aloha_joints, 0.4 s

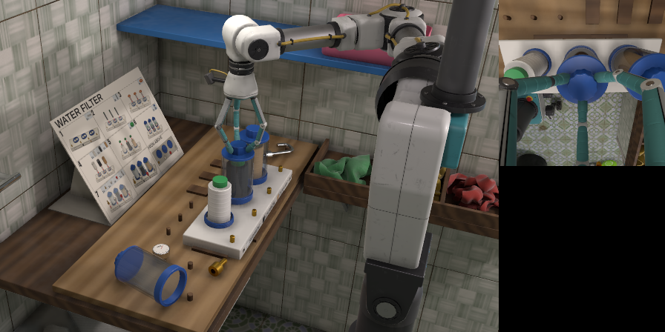R joints 71 79 -76 122 84 -89 162, 450 -422 983, 0 -2 -100, -51 -86 2, 37, tips 0 -25 198, 23 13 199, -19 12 198. Torso joints 431. Base. Camera -25 841 1702, 29 -82 -50, -93 -36 5
[1.243, 1.387, -1.327, 2.127, 1.458, -1.547, 2.836, 0.21, 0.000, -0.025, 0.198, 0.023, 0.013, 0.199, -0.019, 0.012, 0.198, 0.431, 0.000, 0.000, 0.000]

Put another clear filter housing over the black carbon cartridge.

[1.252, 1.388, -1.334, 2.127, 1.460, -1.547, 2.917, 0.12, 0.000, 0.000, 0.190, -0.011, -0.010, 0.185, 0.013, -0.008, 0.184, 0.430, 0.000, 0.000, 0.000]
